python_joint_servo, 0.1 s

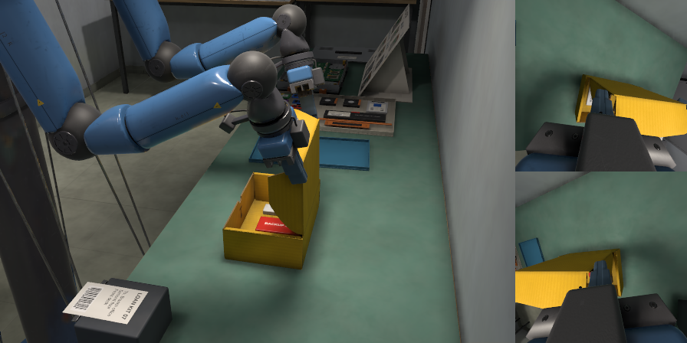R joints -3 14 102 17 -97 10, 571 -128 213, 28 31 -91, 0 -95 -32, 0. L joints -4 14 101 17 -97 12, 571 117 213, 29 -31 -91, 1 -95 32, 0. Torso joints 789. Base. Camera 670 -936 657, -18 86 -47, 98 20 -2
right.servo_j([-0.047, 0.251, 1.773, 0.300, -1.700, 0.183])
right.gripper.move(0.000)
left.servo_j([-0.071, 0.252, 1.770, 0.292, -1.691, 0.216])
left.gripper.move(0.000)
torso.move(0.789)
base.move(0.000, 0.000, 0.000)

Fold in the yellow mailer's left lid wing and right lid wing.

right.servo_j([-0.045, 0.209, 1.813, 0.321, -1.682, 0.181])
left.servo_j([-0.067, 0.201, 1.818, 0.313, -1.659, 0.208])
base.move(0.000, 0.000, 0.001)
